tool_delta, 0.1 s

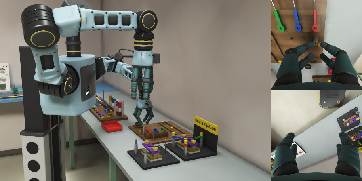R 24 185 894, 0 100 0, 16 0 99, 112, tips 19 -66 131, 19 66 131, -19 66 131, -19 -66 131. L 43 481 1504, -4 100 9, -93 -1 -38, 17, tips 19 17 131, 19 -17 131, -19 -16 131, -19 17 131. Base. Camera 566, 0 20 98, 100 -1 0

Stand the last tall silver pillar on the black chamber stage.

R500500500 L490495503500499500499t500500500i500499500m500501500r500500500 B500500500
